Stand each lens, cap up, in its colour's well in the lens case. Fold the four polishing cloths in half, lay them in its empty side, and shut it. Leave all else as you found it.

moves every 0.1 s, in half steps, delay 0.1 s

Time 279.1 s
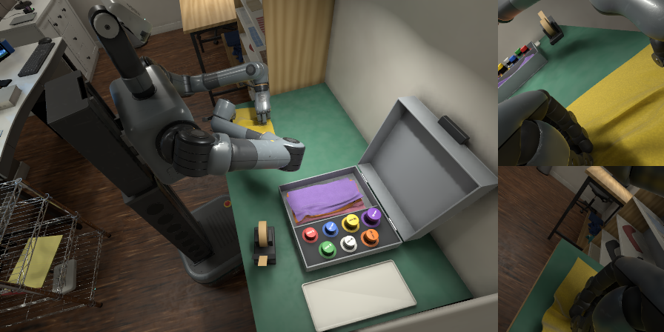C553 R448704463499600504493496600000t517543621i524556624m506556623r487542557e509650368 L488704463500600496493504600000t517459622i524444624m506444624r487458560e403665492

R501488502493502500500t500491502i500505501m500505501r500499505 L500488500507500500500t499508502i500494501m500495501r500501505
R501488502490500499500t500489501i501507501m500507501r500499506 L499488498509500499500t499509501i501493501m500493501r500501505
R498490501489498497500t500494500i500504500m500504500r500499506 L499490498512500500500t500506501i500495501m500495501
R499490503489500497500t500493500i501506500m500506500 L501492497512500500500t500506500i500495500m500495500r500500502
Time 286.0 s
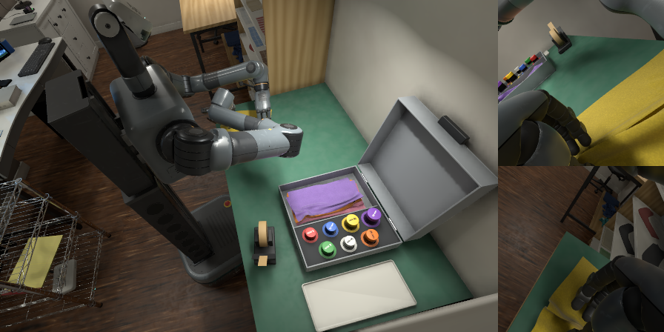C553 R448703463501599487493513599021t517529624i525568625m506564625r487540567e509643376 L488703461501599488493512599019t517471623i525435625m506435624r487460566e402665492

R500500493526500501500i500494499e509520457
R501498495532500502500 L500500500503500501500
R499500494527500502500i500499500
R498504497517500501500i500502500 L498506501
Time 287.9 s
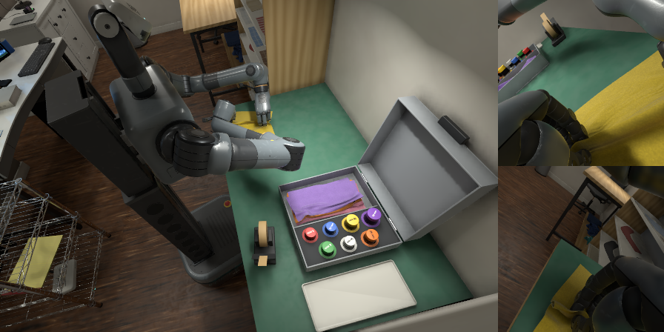C553 R448704464499600505493494600000t518545619i525558623m506556622r487540562e509649368 L488704461500600495493505600000t518455619i525441623m506444621r487459561e402665492

R501500502i499487495r500500497 L500502500502500499500t503480490i499515495r500499497
R499500503500500500500r500501497 L500502500t503479490m500510495
R500500500t503520490m500488495 Lr500499498
Lt503478489i499516494m500511495r500499499
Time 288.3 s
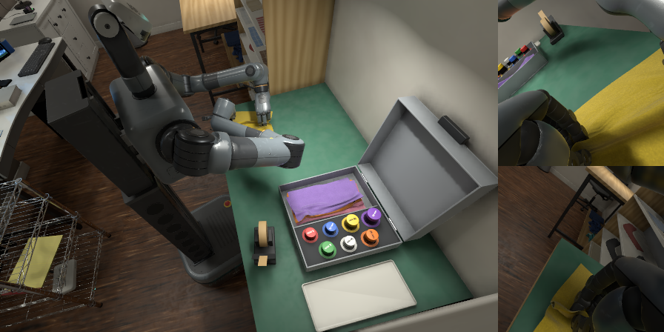C553 R448704464500600503493497600000t518545620i525558623m506555622r487540558e509648369 L488704461501600496493504600000t518455620i525442624m506445622r487459558e402665492

Rt503521490i499487495r500501499 Lr500499499
Rr500502499 Lt503478489
Ri499486495m500488494 Li499517493m500512494
Rt503522489m500487494 Lt503477488
hold
Ri499485494
hold
Rt504523488m500487493
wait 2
R501498502 L500500500503500501500
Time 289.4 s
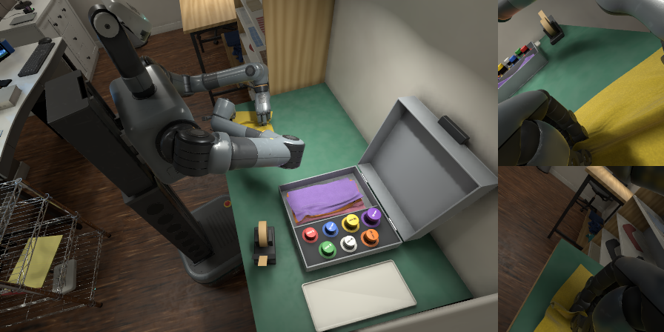C553 R448704464500600504493496600000t518545621i524558624m506555623r486543556e509648369 L488704461501600496493504600000t518455620i525442624m506446623r486458557e402665492

R501492502497500499500 L500494500
R500488500495500499500 L500488500504500500500
R500486500495500499500 L500486500504500500500
R500482500e506482510 L501482497503500501500
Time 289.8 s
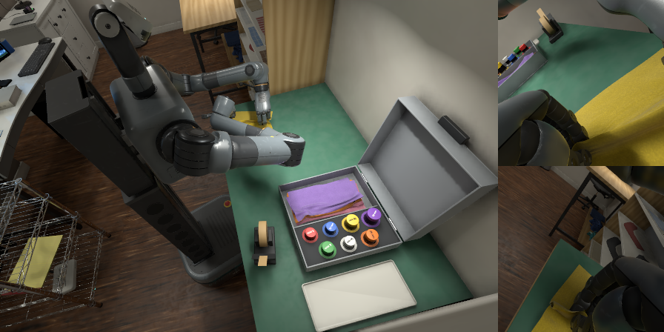C553 R448702464500600501493499600000t518545621i524558624m506555623r486543556e509647370 L488702461501600499493501600000t518455620i525442624m506446623r486458557e403664493

R500478500498500501500 L501478497
R500476500 L500476500
R500476500 L500478500
R500482500 L500484500
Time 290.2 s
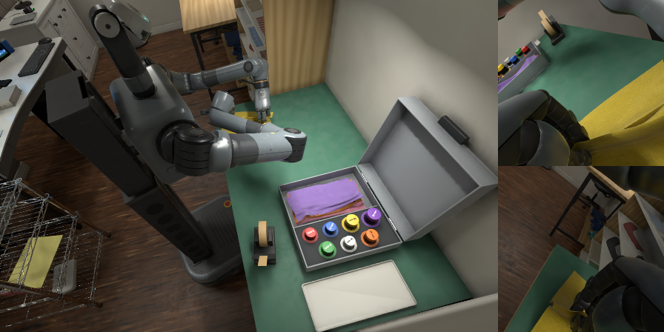C553 R448697464500600500493500600000t518545621i524558624m506555623r486543556e511644372 L488698461500600500493500600000t518456620i525442624m506446623r486458557e403663494

L500492500
hold
hold
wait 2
R499486498500498500500 L498486501500498500500
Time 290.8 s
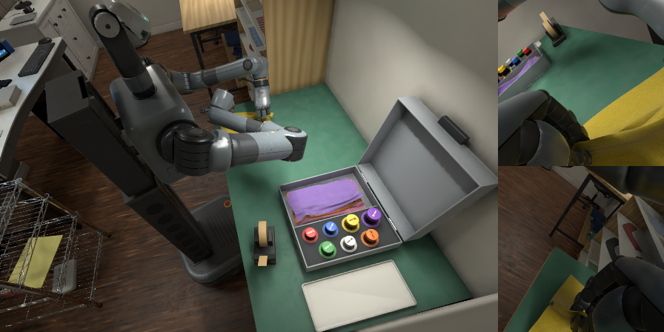C553 R448696464500600500493500600000t518545621i524558624m506555623r486543556e511643372 L488696461500600500493500600000t518456620i525442624m506446623r486458557e404663494

R498474497500494500500 L499472503500496500500
R498470497500494500500 L499468505500494500500
R497470495500494500500 L499470505500494500500
R498470497500494500500 L499470505500494500500
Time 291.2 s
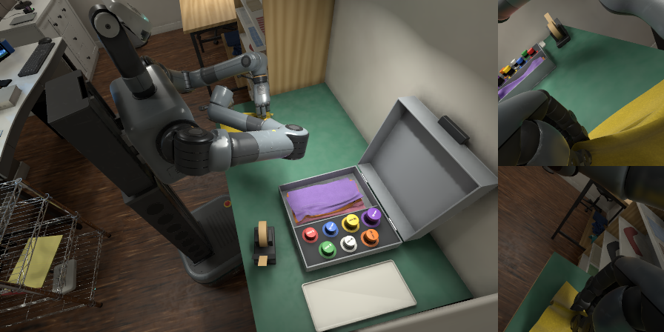C553 R448692464500600500491500600000t518545621i524558624m506555623r486543556e512640372 L488692462500600500491500600000t518456620i525442624m506446623r486458557e403662495

R498470497500494500500 L499468505501494502500
R499468494500492500500 L498468508501494502500
R499466494500492500500 L498468508500492500500
R500466493500492500500 L496466509500490500500
